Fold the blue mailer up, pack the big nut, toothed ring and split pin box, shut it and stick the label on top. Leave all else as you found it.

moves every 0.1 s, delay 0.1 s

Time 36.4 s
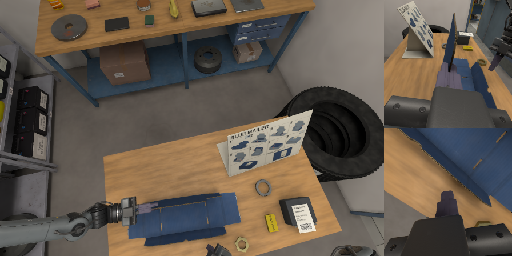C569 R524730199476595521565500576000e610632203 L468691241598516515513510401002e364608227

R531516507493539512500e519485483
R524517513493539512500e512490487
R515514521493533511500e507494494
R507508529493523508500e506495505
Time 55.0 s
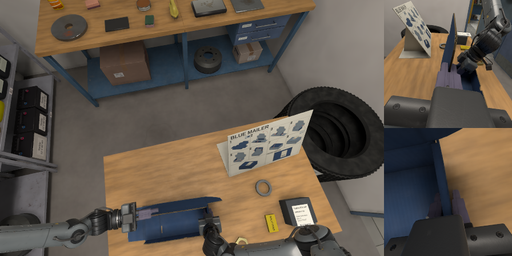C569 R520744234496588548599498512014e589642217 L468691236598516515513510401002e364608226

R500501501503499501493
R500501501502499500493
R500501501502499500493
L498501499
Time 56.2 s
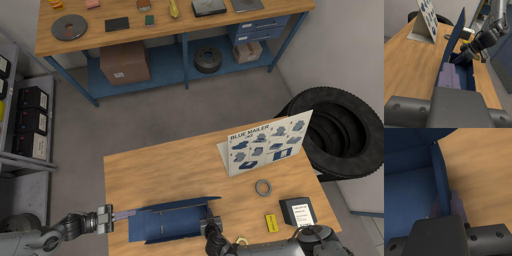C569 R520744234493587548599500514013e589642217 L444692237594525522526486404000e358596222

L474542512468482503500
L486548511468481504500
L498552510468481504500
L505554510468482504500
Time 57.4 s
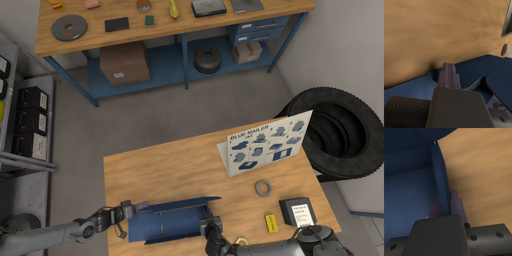C569 R519744233493587548599500515013e589642217 L446740237567568530571430501000e373622214

L534495479506495518500
L538495489503495522500
L537496502502495524500e526524490
L534498509502495524500e534529493
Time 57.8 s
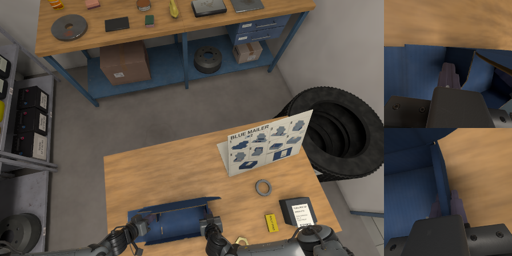C569 R519744233493587548599500515013e589642217 L458739230547579539586448502000e377626208

L528498514502496518500
L518498513502497511500
L501498504500500503500
L488498492497502495500
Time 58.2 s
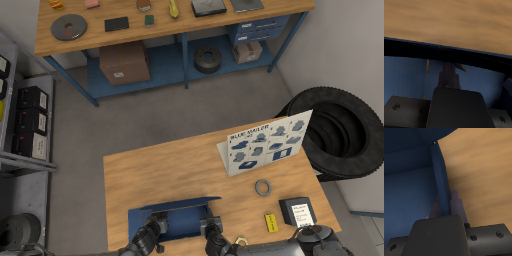C569 R520744234494587548599500513013e589642217 L470738235521587544596473508000e389636206

L472496488495503490500
L464494487494503488500
L459495479494503491500
L458497468495502496500
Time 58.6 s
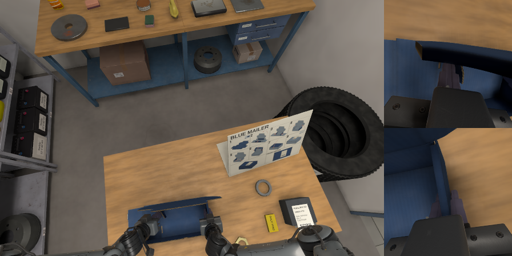C569 R520744234493587548599500514013e589642217 L460736230533587537592462506000e378627208

L459499458497501501500e483480494
L462500452498500505500
L477501445497499506500
L495502443497499506500
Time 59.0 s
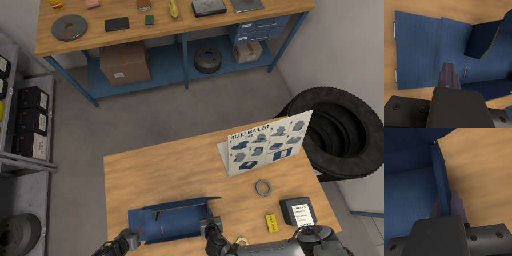C569 R520744234493587548599500514013e589642217 L441736210532589531593464507000e370618202

L517503458498500505500
L532502479498500505500
L530502504497500504500
L520501521496500502500e506509512
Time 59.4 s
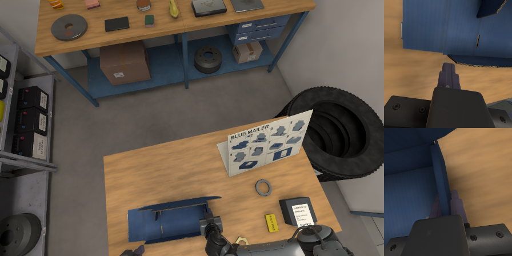C569 R519744233493587548599500514013e589642217 L447736195526592528595470509000e376622195

L510501536495500499500e496502524
L508501539494501497500e492497528
L515502537493502495500
L527503530491502493500
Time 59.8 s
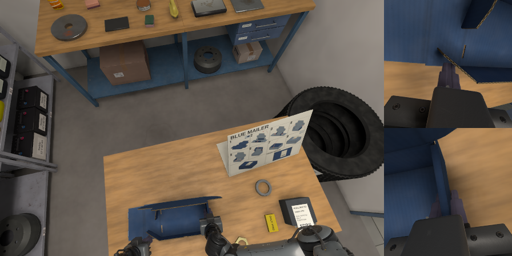C569 R520744234494587549599500512013e589642217 L454737209528594520595470510000e375624206

L536504517489502493500
L539504505488502494500
L533503496490502495500
L522502492494501497500
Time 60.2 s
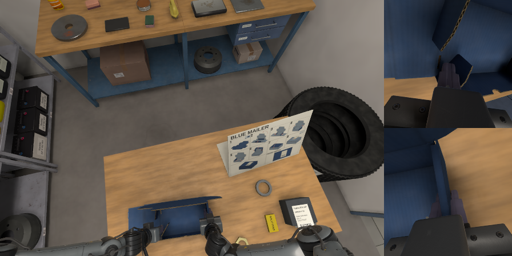C569 R520744234493587549599500513013e589642217 L469739215537593504592463513000e381630211

L504501496
L488499504501500499500
L473498506503500498500
L465498502503499497500e479480503
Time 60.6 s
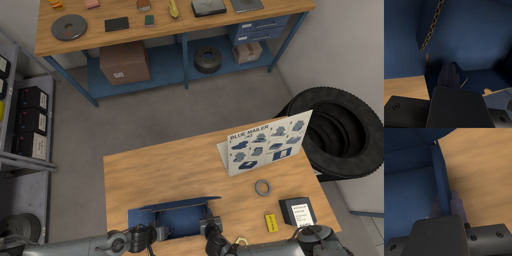C569 R520745234493587548599500514013e589642217 L469739215539592502591461513000e378627211

L459498498503499497500
L455498496502500497500
L449500496501500499500
L444501500500500502500
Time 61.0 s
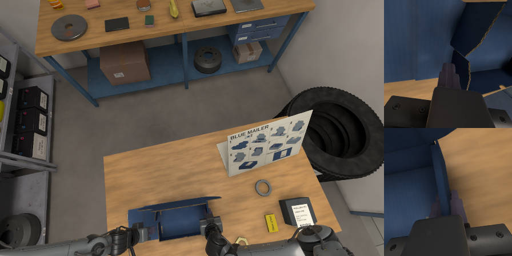C569 R520745234493587548599500514013e589642217 L453738214542590505590457512000e371620212

L442505501499500503500
L445508502500500503500
L456508501500500502500
L468507501
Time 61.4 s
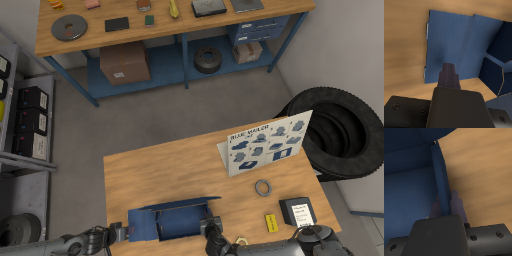C569 R520745234493587548599500514013e589642217 L426741214539592505591461512000e363609213

L483504501500500501500
hold
hold
hold
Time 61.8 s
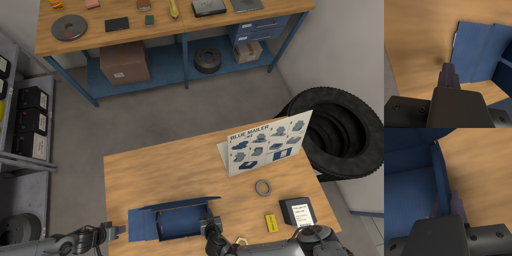C569 R520745234493587548599500514013e589642217 L420742214538592505592462512000e363608213

hold
R500501501501501502500 L501505499
R500501501501501504500 L501510499500499500500
R500501501501500507500 L501509499
R500501501501500508500 L501504500500500500540e502504504
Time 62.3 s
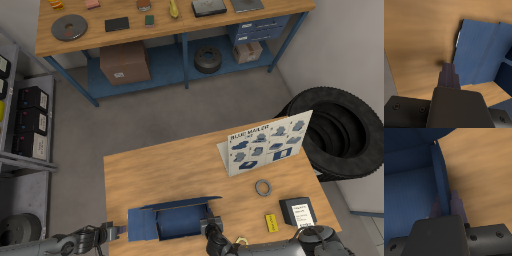C569 R520745234492587548599502513013e590642217 L420744214538592505591462513000e364610212

R500501501501500505500 L506495501500500500540
L511486503500500499540
L518477502500500496540
L524470503501500494540
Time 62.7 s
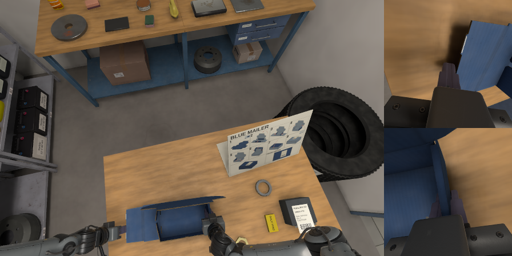C569 R520744234486587547599509513013e593641217 L423742215538592505591461513000e363609214

R495501500502500500500 L533468505501500492540
R493501500502500499500 L533470505501500492540
R495501500502500496500 L534476505502500492540
R496501500503500496500 L537483506502500491531
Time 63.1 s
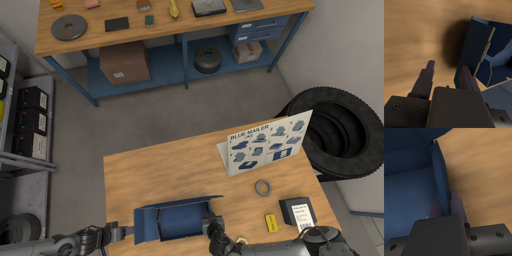C569 R520744234489587547599505513013e592641217 L434729216547588506587452512054e360604215

R498501500502500497500 L541492506501500491500
L539501506501500493500
L532507504501500494500
L521509503500500496500
